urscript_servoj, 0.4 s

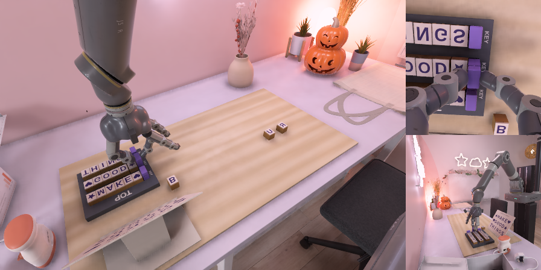R joints -20 46 -10 96 -1 35 94, 666 122 74, 15 -1 -99, -11 -99 0, 12, tips 0 -18 176, 30 108 169, 0 17 178, -30 111 168. Torso joints 765. Base. Camera 208 214 510, 61 -44 -66, -62 -78 -5
servoj([-0.3428, 0.8060, -0.1663, 1.6747, -0.0107, 0.6167, 1.6334])
rq_move(235)
set_thumb([0.000, -0.018, 0.176])
set_index([0.030, 0.108, 0.169])
set_middle([0.000, 0.017, 0.178])
set_ring([-0.030, 0.111, 0.168])
set_torso([0.765])
set_base([0.000, 0.000, 0.0000])

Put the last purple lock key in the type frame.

servoj([-0.3481, 0.8113, -0.1665, 1.6759, -0.0073, 0.6087, 1.6391])
rq_move(255)
set_thumb([0.000, -0.014, 0.175])
set_index([0.030, 0.108, 0.170])
set_middle([0.000, 0.011, 0.176])
set_ring([-0.030, 0.115, 0.165])
